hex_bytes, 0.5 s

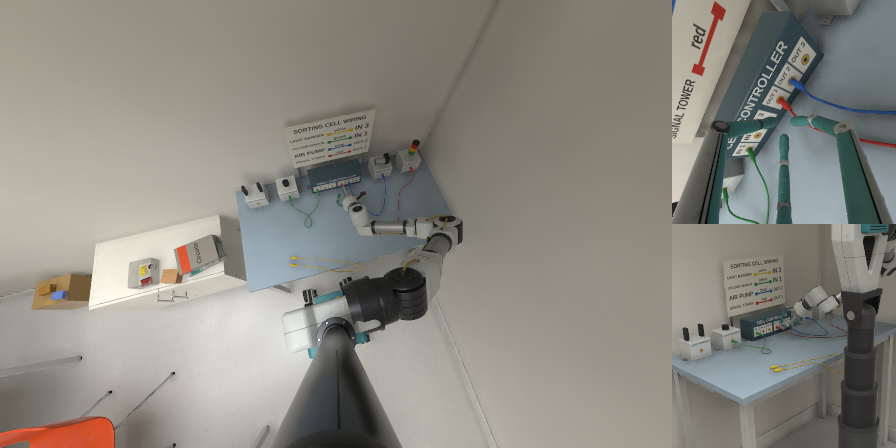R 30 1109 614, -25 62 74, 20 78 -59, 23, tips 0 -18 200, 15 9 200, -16 9 199. Base. Camera 1178, 0 93 36, 100 0 0

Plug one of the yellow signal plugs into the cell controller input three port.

3E7A454D88884D25ACDEA800800800800800800800800800800800800
